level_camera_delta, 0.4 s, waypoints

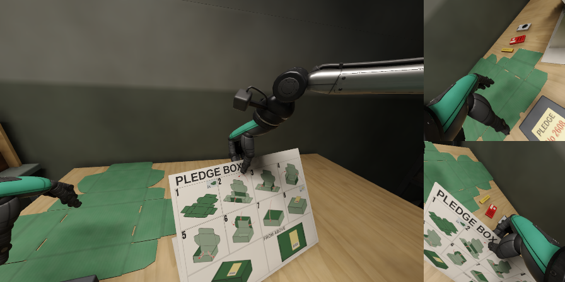R 88 203 319, 8 99 -15, -53 17 83, 0, tips 16 39 124, 21 53 125, 4 52 124, -12 51 122, -28 53 109. L -321 279 197, 0 100 0, -14 0 -99, 96, tips 15 12 123, 21 -106 124, 4 -106 125, -13 -107 122, -28 -104 102. Base. Head -12 9. Camera 452, 2 38 93, 100 -5 0

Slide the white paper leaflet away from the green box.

R560499513500500500500t500515495i499490497m500497499r500497499l502499500 L500500500 B500500500
